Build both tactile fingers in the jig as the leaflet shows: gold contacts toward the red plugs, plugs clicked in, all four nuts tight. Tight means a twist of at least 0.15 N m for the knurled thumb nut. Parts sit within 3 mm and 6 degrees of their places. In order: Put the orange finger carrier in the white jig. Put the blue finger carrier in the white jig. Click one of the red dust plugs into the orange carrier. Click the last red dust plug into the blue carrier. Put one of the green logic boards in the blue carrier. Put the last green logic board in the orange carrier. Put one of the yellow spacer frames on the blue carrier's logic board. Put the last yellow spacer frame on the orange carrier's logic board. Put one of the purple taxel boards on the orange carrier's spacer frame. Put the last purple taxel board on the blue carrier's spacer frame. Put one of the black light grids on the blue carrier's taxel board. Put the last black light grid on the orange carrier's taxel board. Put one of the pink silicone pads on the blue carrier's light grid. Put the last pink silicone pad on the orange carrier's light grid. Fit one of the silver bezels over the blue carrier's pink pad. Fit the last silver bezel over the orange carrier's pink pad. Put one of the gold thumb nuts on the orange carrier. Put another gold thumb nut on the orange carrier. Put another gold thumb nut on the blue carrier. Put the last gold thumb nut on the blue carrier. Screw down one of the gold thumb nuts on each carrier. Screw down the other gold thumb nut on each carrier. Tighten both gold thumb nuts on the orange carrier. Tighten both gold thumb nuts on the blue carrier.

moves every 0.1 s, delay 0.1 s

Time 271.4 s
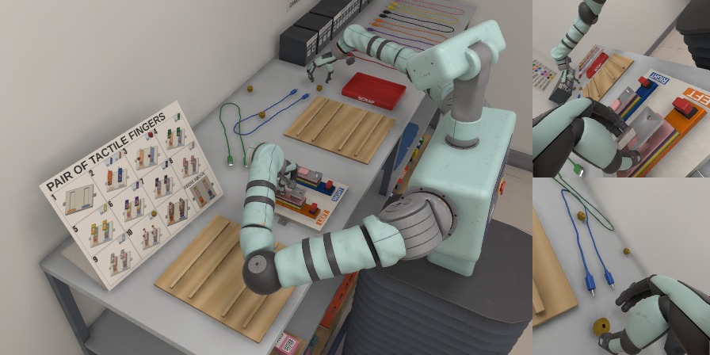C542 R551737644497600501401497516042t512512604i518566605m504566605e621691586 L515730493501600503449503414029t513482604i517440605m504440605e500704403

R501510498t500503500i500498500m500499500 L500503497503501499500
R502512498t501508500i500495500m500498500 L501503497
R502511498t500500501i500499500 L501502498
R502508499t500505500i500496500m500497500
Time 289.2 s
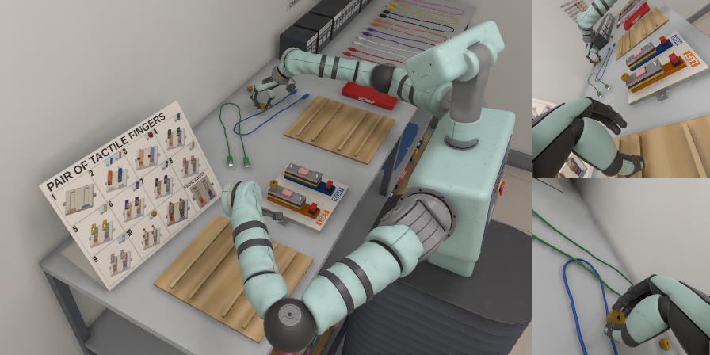C542 R498736600498600500401498516016t513525604i517554605m503554605e593693577 L491723456500600500500500400043t513489605i518434605m504433605e511688363

R506478478500496500500
R510481464500494500500
R513488456500494500500t500509498
R513495452500494500500t500510498i500492498
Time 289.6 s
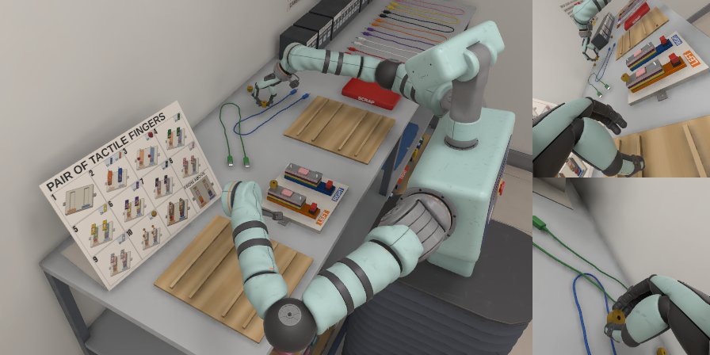C542 R501727589497600501401497510016t513525604i517554605m503554605e599691580 L491723455500600500500500400043t513489605i518434605m504433605e511688363

R513498450499493500500t500511497
R513499450499493500500m501497499 L501499500
R513500450499493499500
R514499449499493499500t501511497
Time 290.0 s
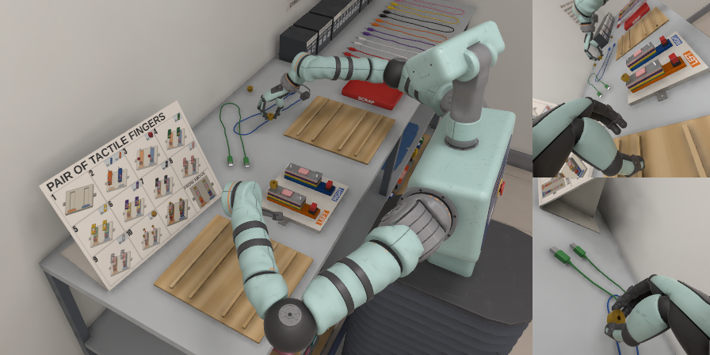C542 R506727567497600501400497500016t512526604i518554605m503554605e603692581 L491723456500600500500500400043t513489605i518434605m504433605e511688363

R514499450499493500500
R513499450500493500500
R513499450500494500500
R513499450499494499500
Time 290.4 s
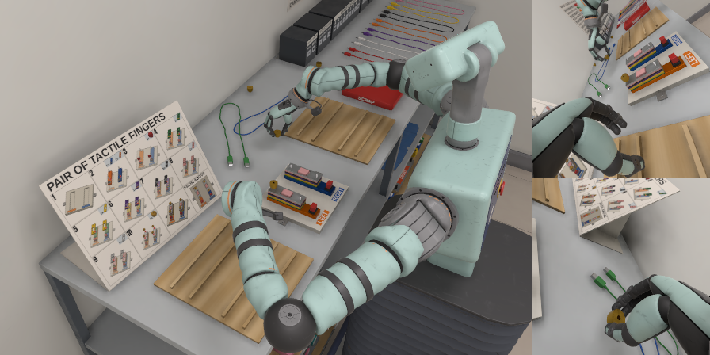C542 R511727546497600501401497490016t512526604i518554605m504554605e601693580 L491723455500600500500500400043t513489605i518434605m504433605e511688363

R513499450499493499500
R513499450499493500500
R513499451500493500500
R514498451500493500500
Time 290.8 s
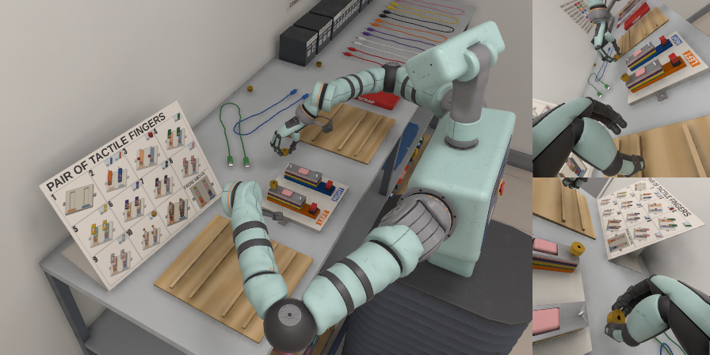C542 R516727524497600501402497481016t512526604i518554605m504554605e594694577 L491723455500600500500500400043t513489605i518434605m504433605e511688363

R514498451500494500500
R513499451500494500500
R513499452499494500500
R512498455499494500500t502511497
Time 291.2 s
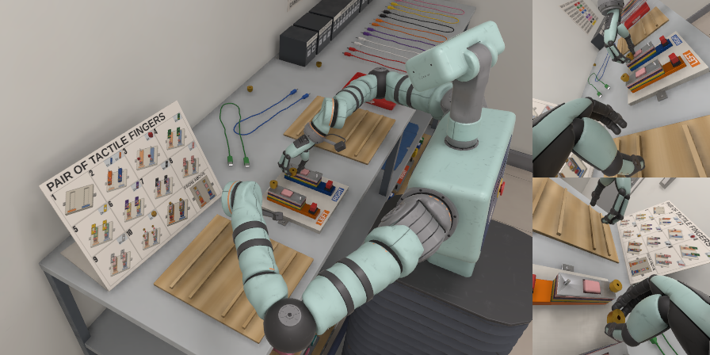C542 R522727502497600501404497472016t512526604i518554605m504554605e583696569 L491723455500600500500500400043t513489605i518434605m504433605e511688363

R510498465500495500500
R508498476500496500500
R505498488
hold
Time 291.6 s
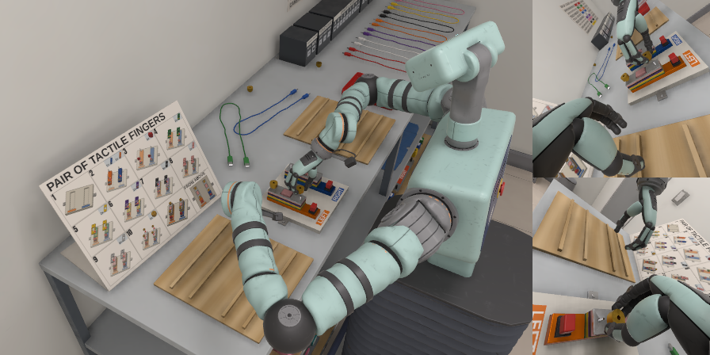C542 R525727488497600501406497465016t513526604i518554605m504554605e577696564 L491723455500600500500500400043t513489605i518434605m504433605e511688363

R502499500
hold
hold
R501501500
